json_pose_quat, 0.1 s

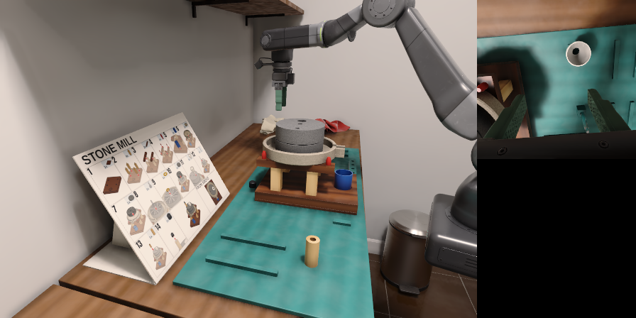R 695 -166 1046, -1 0 -100, 25 -97 0, 74. Camera 206 862 1258, 52 -78 -35, -84 -55 -2
{"arm": {"position": [0.695, -0.166, 1.046], "rotation": [0.000, -0.992, -0.128, 0.005], "gripper": 0.074}}

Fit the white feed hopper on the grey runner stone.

{"arm": {"position": [0.719, -0.199, 1.020], "rotation": [-0.002, -0.992, -0.128, 0.003]}}
